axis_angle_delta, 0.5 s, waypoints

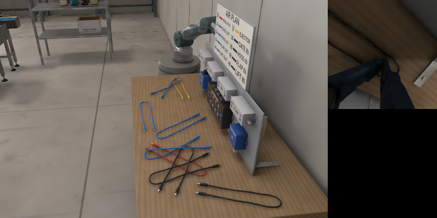R 298 -653 813, -9 6 -99, -42 90 9, 3. Base. Camera -127 -2286 1663, 0 87 -50, 100 -1 -1

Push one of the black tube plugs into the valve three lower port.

position: 0.2 1.3 -0.5; rotation: 0.58 -0.52 -0.63 0.8; gripper: 0.6
base: 0.0 0.0 0.0
